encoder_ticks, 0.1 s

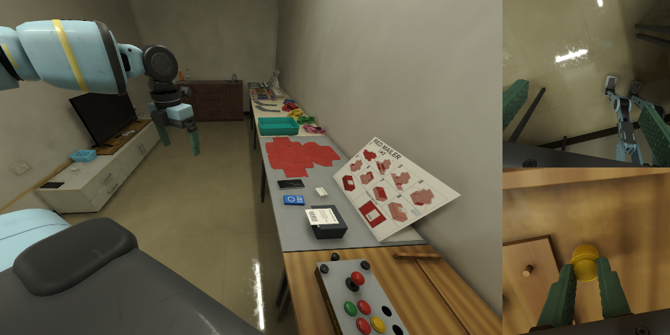R joints 94 74 -114 90 -95 61 -14, 379 -520 44, -7 -5 -100, 54 -84 0, 22. L joints -8 125 25 100 122 -84 22, 420 425 409, 0 0 -100, 0 -100 0, 110. Torso joints 492. Base. Camera 125 40 652, 72 37 -59, 45 -89 0
3114,2885,753,3078,967,2747,1893,22,1959,3474,2329,3181,3435,1093,2300,110,492,0,0,2048

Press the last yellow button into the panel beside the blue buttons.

3153,2919,778,3125,963,2811,1900,12,1960,3473,2329,3181,3435,1093,2300,110,493,0,0,2048
